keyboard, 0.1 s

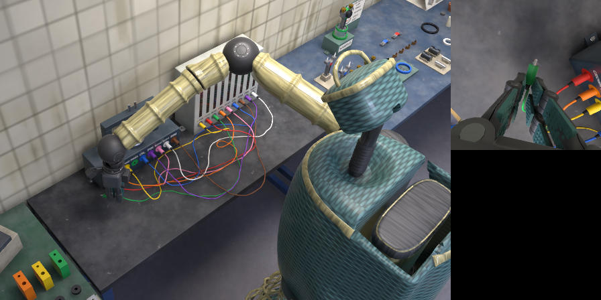R -266 1400 1035, -4 100 0, 9 0 100, 12. Base. Camera 2312, 5 74 67, 100 -7 0

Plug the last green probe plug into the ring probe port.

> d18 r1 w20 e8 x12
